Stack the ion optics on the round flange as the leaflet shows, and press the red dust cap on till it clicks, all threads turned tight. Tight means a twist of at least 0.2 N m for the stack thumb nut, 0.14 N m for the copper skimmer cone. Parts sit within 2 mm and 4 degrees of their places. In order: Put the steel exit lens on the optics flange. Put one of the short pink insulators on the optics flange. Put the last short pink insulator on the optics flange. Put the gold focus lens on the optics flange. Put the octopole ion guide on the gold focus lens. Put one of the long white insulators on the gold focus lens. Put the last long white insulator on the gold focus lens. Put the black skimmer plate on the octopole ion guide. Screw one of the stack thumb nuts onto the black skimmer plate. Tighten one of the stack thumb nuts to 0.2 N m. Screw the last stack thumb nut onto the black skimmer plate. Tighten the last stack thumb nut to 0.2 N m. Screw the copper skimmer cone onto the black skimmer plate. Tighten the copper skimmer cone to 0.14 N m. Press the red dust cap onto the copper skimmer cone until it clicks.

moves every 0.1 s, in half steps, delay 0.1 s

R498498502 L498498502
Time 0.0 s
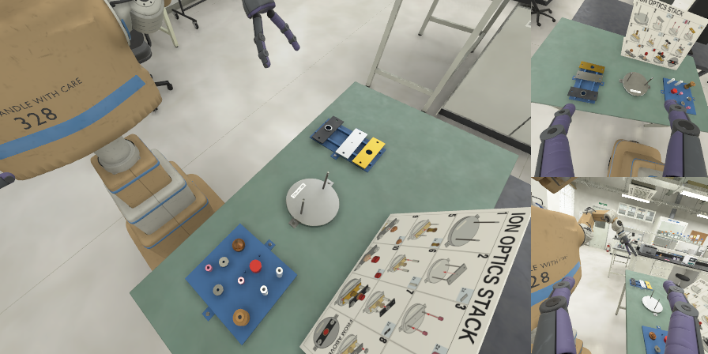C558 R395568303564507577576481438126t500426646i500574647e310600260 L506586394546573449448476418126t500575646i500426647e451536479

R498504502 L498504502
R498518502e496516499 L498518502e508526500
R498534500e493532496 L498534500e513548499
R498546500e493542496 L498544500e513560499
R498546502e494544499 L498544502e510556500
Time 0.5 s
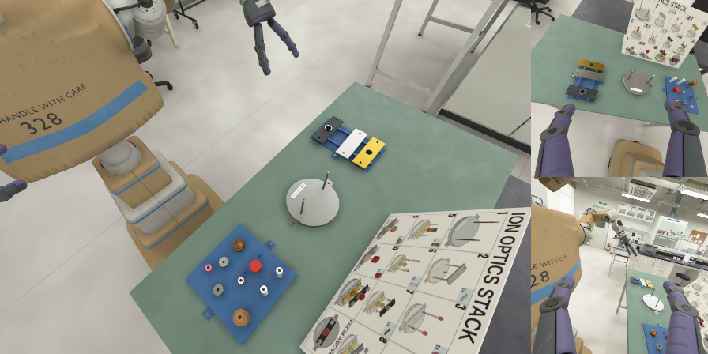C558 R395573303564507577576481438126t500426646i500574647e308603260 L506592394545573449448476418126t500575646i500426647e452542479

R496544501e496542499 L498542502e508552500
R496528501e499534496 L498530502e504544499
R498510502e501518494 Le502526498
hold
hold
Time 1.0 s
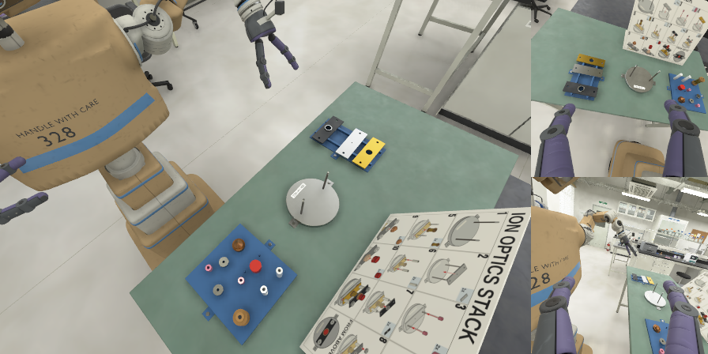C558 R395582303564507577576481438126t500426646i500574647e308613259 L506600394546573449448476418126t500575646i500426647e453554479

hold
hold
hold
L498498502 B502505499
B506515498
B511525497
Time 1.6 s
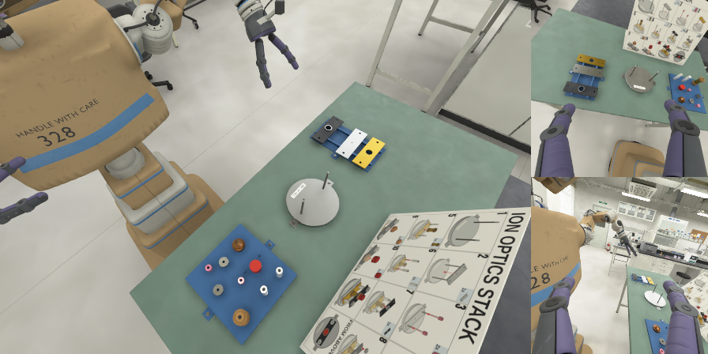C558 R395582303564507577576481438126t500426646i500574647e308613259 L507599394546573449448476418126t500575646i500426647e454554479

B515534496
B518543495
B521551494
B524556493
B525559493
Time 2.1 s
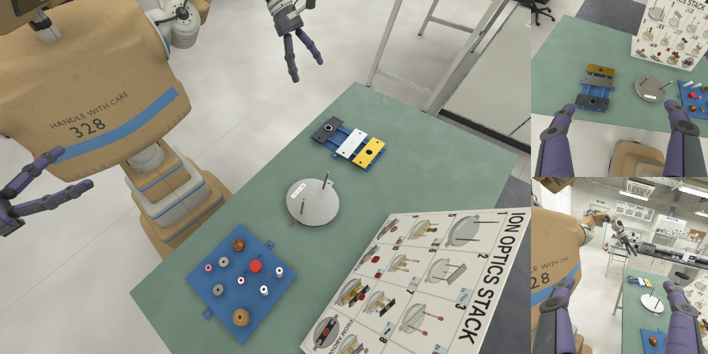C558 R414582310565507576575481437126t500426646i500574647e327612267 L527600399545573449446476419126t500575646i500426647e476554485

B526562492
B526563492
B526562492
B525557493
B523553494
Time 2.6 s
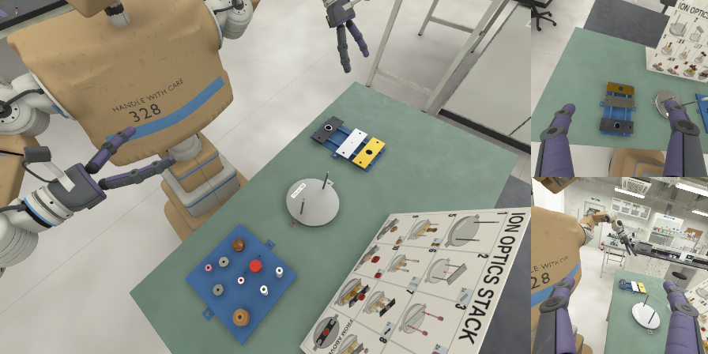C558 R446582320567507574573481435126t500426646i500574647e356613280 L561600406543573447444476421126t500575646i500426647e511554493

B518544495
B515537495
B511527497
B508517498
B503506499
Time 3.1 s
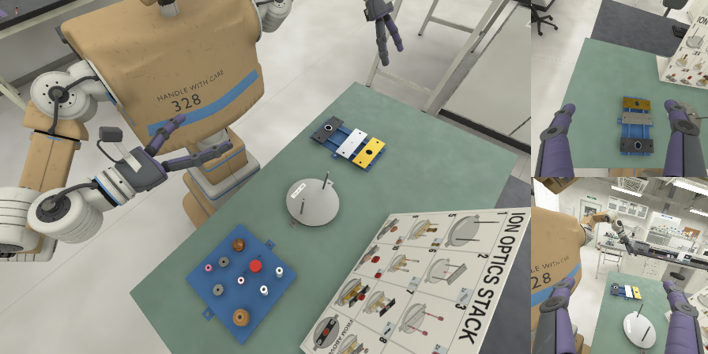C558 R467582327569507572572481433126t500426646i500574647e377613289 L584600411542573447443476422126t500575646i500426647e536554499

hold
hold
hold
R502498502
hold
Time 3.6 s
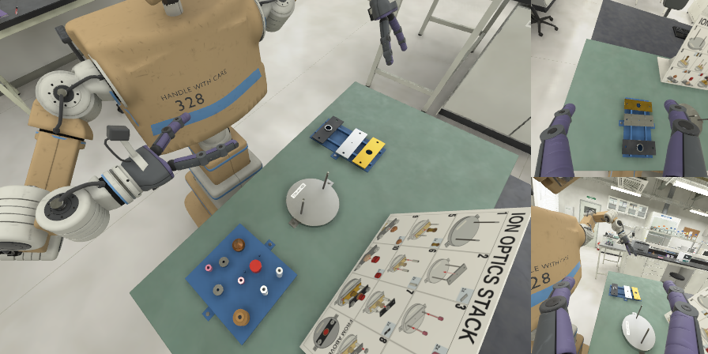C558 R469582327569507572572481433126t500426646i500574647e379613289 L586600411542573447443476422126t500575646i500426647e538554499

hold
R496498501498500500500t500501500i500499500 L496498499500498500500t500499500i500501500
R496502499491500494500t500512500i500488500 L493508494500492508500t500488500i500512500
R497508495479500485500 L488522487500484518500i500512500
R494516489459500473500t500510499i500490499 L481544473501470533500t500490500i500511500
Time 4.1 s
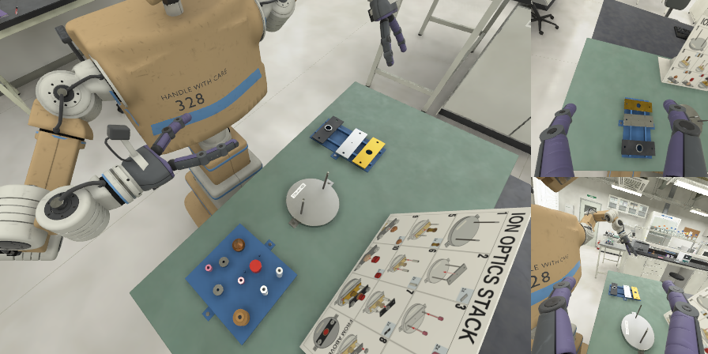C558 R469582327569508572572478434124t500429647i500570647e378612289 L586601410542574448445475420124t500571646i500430647e539553498

R492522482443500463500t500507499i500490499 L475562464503456544500t500493500i500511500
R490528479433498459500t500506500i500489500 L472570459504446546500t500494500i500511500
R490530479429498458500t500505500i500488500 L470574459506442546500t500495500i500511500
R490532479425494457500t500506500i500488500 L469578456508438547500t500494500i500511500
R489536477420490456500t500507500i500488500 L465586452512432548500t500493500i500511500
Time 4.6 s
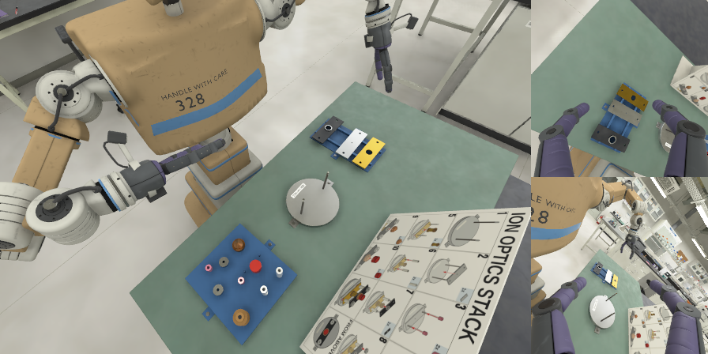C558 R468589322573520566557428459091t500444646i500551647e372607288 L580617401529589465492466406091t500556646i500449647e552542478

R489538475415488457500t500508500i500488500 L466588450515428544500t500492500i500511500
R489540475411484456500t500508500i500488500 L464592447520424541500t500492500i500511500e549524351
R489540477412480461500t500508500i500488500 L465586452519432533500t500492500i500505500e551562376
R489540475412478462500t500508500i500488500 L467582456519440525500t500492500i500505500e539568388
R489540475411476466500t500509500i500488500 L474564468513458515500t500493500
